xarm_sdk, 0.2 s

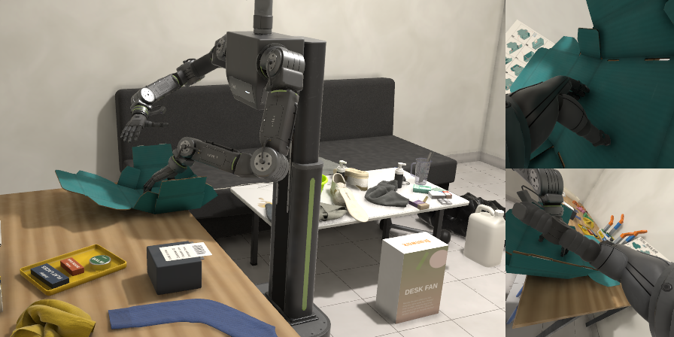R 427 -197 916, 6 29 -95, 51 81 28, 81, tips 103 1 27, 22 120 81, 3 128 86, -15 121 82, -32 104 71. L 409 10 796, 2 0 -100, -87 49 -2, 81, tips 13 8 103, 18 -89 104, 3 -90 105, -11 -90 102, -24 -88 86. Base. Camera 922 1803 1499, -41 -86 -31, -91 42 3
right.set_servo_cartesian([426.9, -197.0, 915.6, 163.8, -5.9, 149.7])
right.set_gripper_position(850)
right.move_thumb(102.7, 1.4, 26.8)
right.move_index(22.1, 120.2, 81.3)
right.move_middle(3.4, 128.4, 85.7)
right.move_ring(-14.8, 121.4, 81.6)
right.move_little(-32.4, 103.7, 71.0)
left.set_servo_cartesian([408.8, 10.4, 795.8, -178.8, 0.5, -119.5])
left.set_gripper_position(850)
left.move_thumb(12.8, 8.3, 103.1)
left.move_index(18.1, -89.1, 103.9)
left.move_middle(2.7, -90.3, 104.9)
left.move_ring(-11.0, -90.2, 102.3)
left.move_little(-23.9, -87.8, 85.6)
base.move(0.0, 0.0, 0.0)

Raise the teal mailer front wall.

right.set_servo_cartesian([458.7, -152.3, 919.5, 166.7, -3.2, 142.4])
right.move_thumb(102.6, 0.9, 26.6)
right.move_index(22.0, 120.3, 81.8)
right.move_middle(3.4, 128.3, 85.9)
right.move_ring(-14.7, 121.4, 81.6)
left.set_servo_cartesian([441.3, 12.9, 796.1, -178.8, 0.6, -119.5])
left.move_thumb(13.0, 10.0, 103.1)
left.move_index(18.2, -89.1, 103.9)
left.move_middle(3.5, -89.4, 105.1)
left.move_ring(-11.0, -89.3, 102.3)
left.move_little(-23.9, -87.7, 85.7)
base.move(-0.1, 0.0, 0.0)
